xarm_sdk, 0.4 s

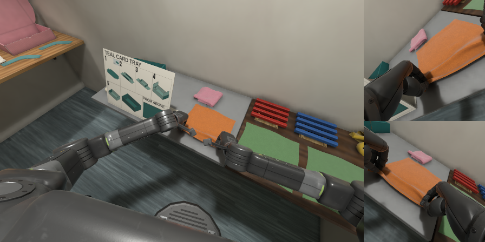R 420 -58 831, 10 23 -97, 99 -11 8, 0, tips 11 54 118, 19 50 123, 3 61 127, -12 50 121, -28 52 109. L 480 124 829, 7 5 -100, -97 24 -6, 0, tips 16 -46 122, 16 -59 126, 3 -53 124, -13 -50 122, -27 -53 109. Base. Head 14 52. Camera 67 18 1442, 59 15 -79, 24 -97 0
right.set_servo_cartesian([420.1, -57.5, 831.0, 175.4, -13.8, 85.0])
right.set_gripper_position(0)
right.move_thumb(11.2, 54.0, 117.6)
right.move_index(18.6, 50.3, 123.4)
right.move_middle(2.9, 61.0, 127.5)
right.move_ring(-12.2, 50.5, 121.5)
right.move_little(-27.6, 52.4, 109.3)
left.set_servo_cartesian([479.6, 124.4, 829.2, -176.8, 3.9, -103.7])
left.set_gripper_position(0)
left.move_thumb(16.4, -45.9, 121.5)
left.move_index(15.9, -59.4, 125.7)
left.move_middle(3.0, -53.2, 124.4)
left.move_ring(-12.9, -50.4, 121.8)
left.move_little(-27.3, -52.6, 109.1)
base.move(0.0, 0.0, 0.0)
head.move(14.1, 52.1)

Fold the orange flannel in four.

right.set_servo_cartesian([429.5, -60.0, 856.1, 176.6, -14.0, 85.2])
right.move_thumb(18.9, 69.9, 108.8)
right.move_index(19.5, 37.6, 117.7)
right.move_middle(4.6, 46.5, 120.1)
right.move_ring(-12.2, 49.5, 121.5)
right.move_little(-27.6, 51.6, 109.3)
left.set_servo_cartesian([488.7, 121.6, 854.8, -176.7, 3.9, -103.7])
left.move_thumb(19.5, -71.3, 107.5)
left.move_index(19.4, -38.1, 116.8)
left.move_middle(4.9, -45.1, 120.4)
left.move_ring(-12.9, -49.4, 121.8)
left.move_little(-27.3, -51.6, 109.1)
